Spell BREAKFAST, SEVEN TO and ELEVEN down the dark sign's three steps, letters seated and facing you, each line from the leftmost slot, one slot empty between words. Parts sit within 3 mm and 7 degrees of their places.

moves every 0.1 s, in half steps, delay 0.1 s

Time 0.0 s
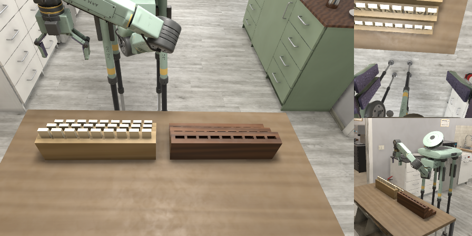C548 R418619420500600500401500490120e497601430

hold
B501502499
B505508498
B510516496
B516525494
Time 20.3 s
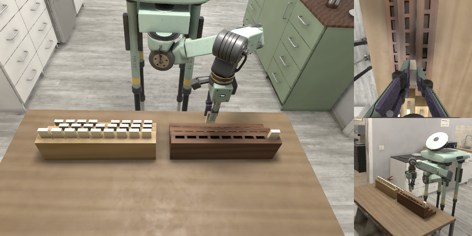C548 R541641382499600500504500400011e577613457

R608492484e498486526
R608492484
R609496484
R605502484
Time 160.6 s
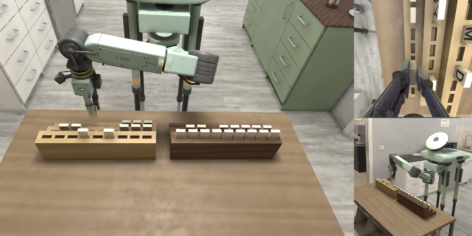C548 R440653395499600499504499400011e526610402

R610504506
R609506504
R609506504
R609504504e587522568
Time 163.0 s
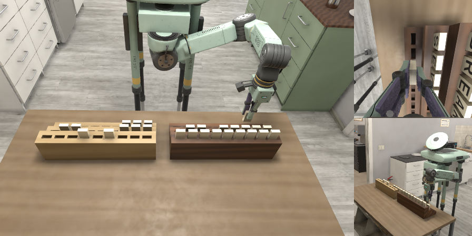C548 R581658402499600500504500400011e580619489

R566540500
R533538498
R508528498
hold
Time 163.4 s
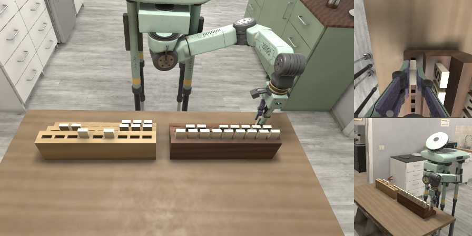C548 R593665402500600500504500400011e582624489

hold
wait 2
R500502500
R498506501
R497510499
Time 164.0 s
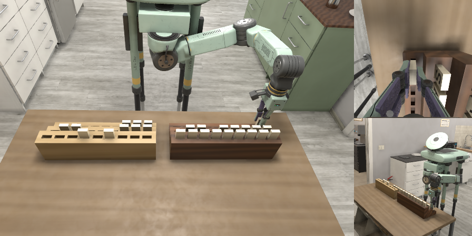C548 R593666402500600500504500400011e582625490

R497510499
R500512500
R500512500
R500512500
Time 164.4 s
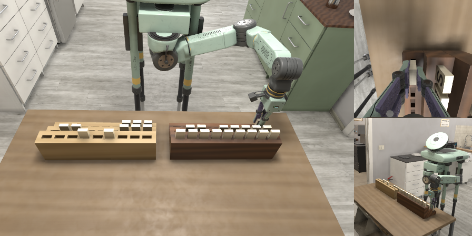C548 R592669402500600500504500400011e582626490

R500510500
R500510500
R500512500
R500512500
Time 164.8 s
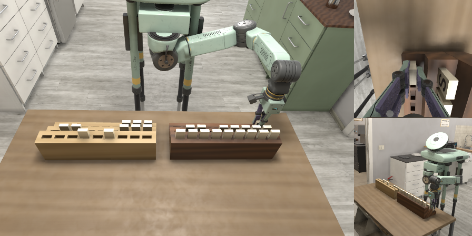C548 R593671402500600500504500400011e583627490

hold
R500504500
hold
hold
R500500500
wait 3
R500500500500500500510
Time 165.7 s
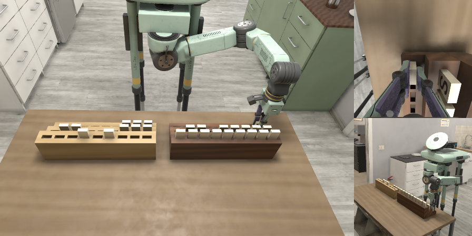C548 R593672402500600500504500400011e583627490

R500500500500500500507
hold
hold
R500496500
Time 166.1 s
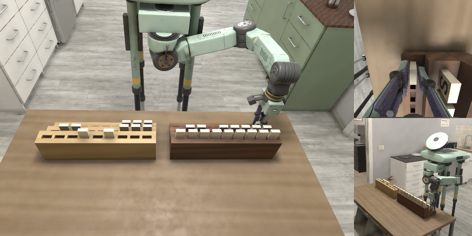C548 R593672402500600500504500400018e583627490

R500478500
R493456499
R471434497
R447428495
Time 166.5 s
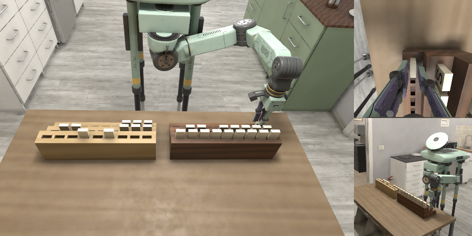C548 R591666402500600500504500400018e582625490

R419442489
R402466487
R395482487
R390490487
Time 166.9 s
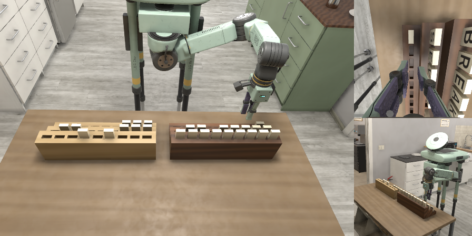C548 R574655400501600500504500400018e580618487

R389492488
R390492487e495484462
R389492485e502498449
R388492486e498494442
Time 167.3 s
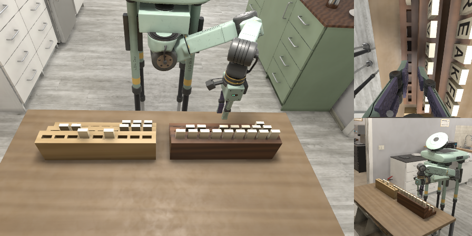C548 R550653397501600500504500400018e579613481

R390492487e498502433
R389492488e494500426
R392492486
R390490487
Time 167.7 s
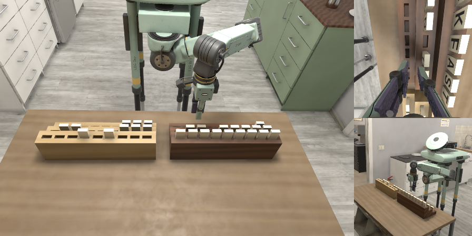C548 R527651394501600500504500400018e578613467

R389492488e471484418
R392492486e470496412
R391492484e464504401
R392492486e455496406
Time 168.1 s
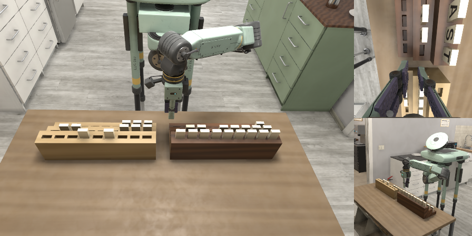C548 R503649391501600500504500400018e572608450

R389492488e446492409
R389492488e438498406
R390490487e432502409
R392490486e424506411
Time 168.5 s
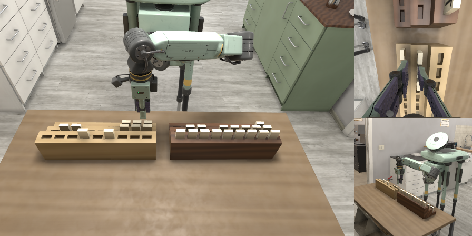C548 R479647389501600500504500400018e560607429

R392492486e418498424
R392494486e414494435
R390492487e406504433
R390492487e404504441
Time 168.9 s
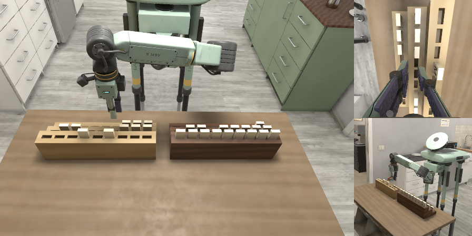C548 R456646386501600500504500400018e542606412

R389496485
R393502488
R407522489e419510469
R429538491e439538463
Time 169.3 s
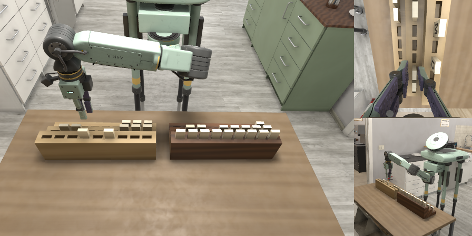C548 R433645383501600501504501400018e521606402

R460544494e470542471
R487534498
R500520500
hold
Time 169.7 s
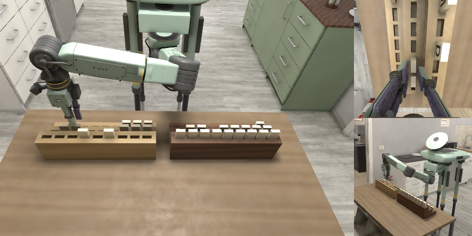C548 R425653382500600500504500400018e512612396

hold
hold
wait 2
R502498499
hold
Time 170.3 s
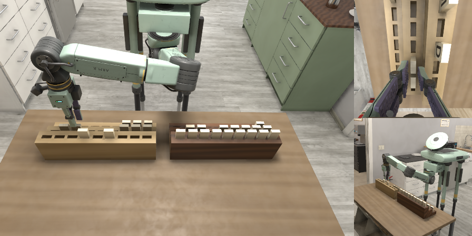C548 R426654382500600500504500400018e513613396

hold
hold
R500526500
R500550500
R500550500
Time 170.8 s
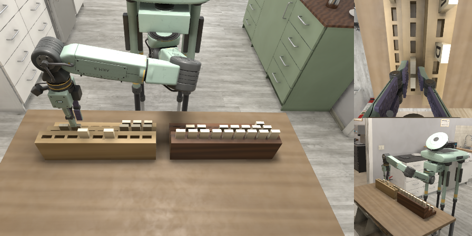C548 R426655382500600500504500400018e513613396

R500534500
R500516500
hold
hold
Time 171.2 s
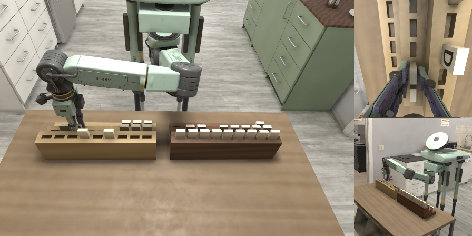C548 R426663382500600500504500400018e514617395

R500500500500500500482
hold
hold
hold
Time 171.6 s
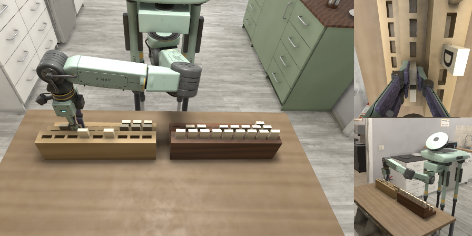C548 R426663382500600500504500400012e514617395

hold
hold
R500496500
R500482500
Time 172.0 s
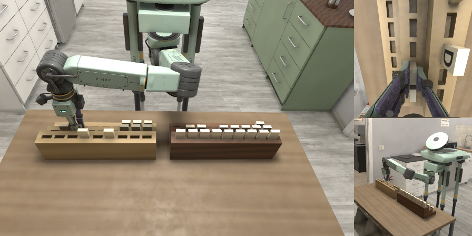C548 R426663382500600500504500400011e514617395

R500466500
R500450500
R503440501
R514428501
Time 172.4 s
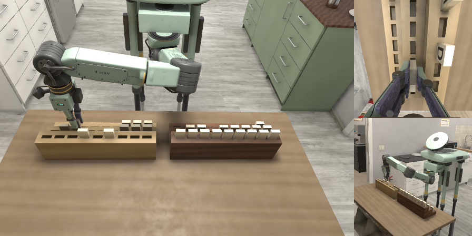C548 R426655382500600500504500400011e513614396

R533422502
R566440507
R595468512
R612494514
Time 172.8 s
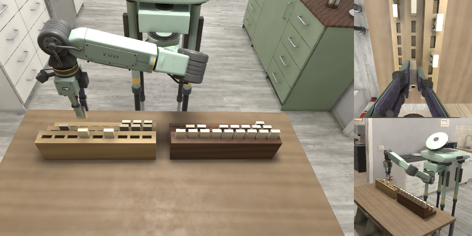C548 R436641383500600499504499400011e518608400

R615506515
R615512515
R615512515
R617512514e594522560
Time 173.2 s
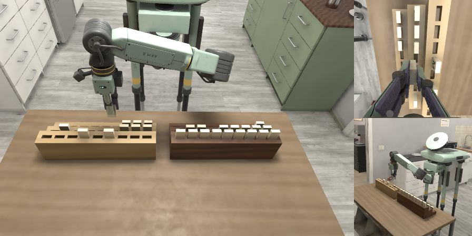C548 R460642386499600499504499400011e540611407

R617512514e593512575
R615512515e586500587
R614512513e579502591
R614512513e569502597
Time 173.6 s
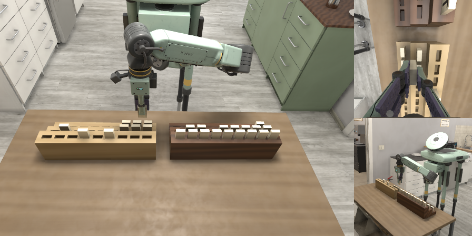C548 R484644389500600499504499400011e559615423

R615512515e564506600
R615510515e554502603
R614510513e544504601
R612510514e534502600
